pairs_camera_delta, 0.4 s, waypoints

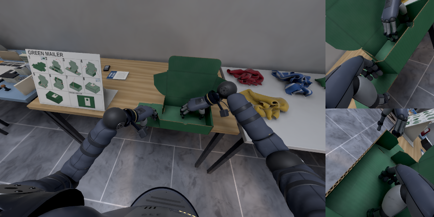R 157 46 633, 0 61 79, -99 -9 7, 77, tips 15 1 124, 21 93 125, 4 92 125, -13 93 121, -27 93 108. L -61 70 581, 11 54 83, -59 71 -38, 44, tips 15 -17 125, 21 -76 125, 4 -77 125, -13 -77 122, -28 -79 109. Base. Head 8 49. Camera 1302, 0 -66 -75

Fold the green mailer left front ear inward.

R: position x=+2 y=+13 z=+13 rotation rx=-0.8 ry=-0.7 rz=+0.6 grip=-15 thumb thumb_x=+5 thumb_y=+5 thumb_z=+1 index index_x=+0 index_y=+1 index_z=+0 middle middle_x=-1 middle_y=+0 middle_z=+1 ring ring_x=+0 ring_y=+0 ring_z=+0 little little_x=+0 little_y=+1 little_z=+0 | L: position x=+32 y=-3 z=+0 rotation rx=-2.6 ry=-8.1 rz=-6.6 grip=-1 thumb thumb_x=+0 thumb_y=+0 thumb_z=+0 index index_x=+0 index_y=-1 index_z=+0 middle middle_x=+0 middle_y=+0 middle_z=+0 ring ring_x=+0 ring_y=+0 ring_z=+0 little little_x=+1 little_y=+0 little_z=+0 | base forward=+0 left=+0 turn_left=+0.0 | head pan=-0.2 tilt=+0.0
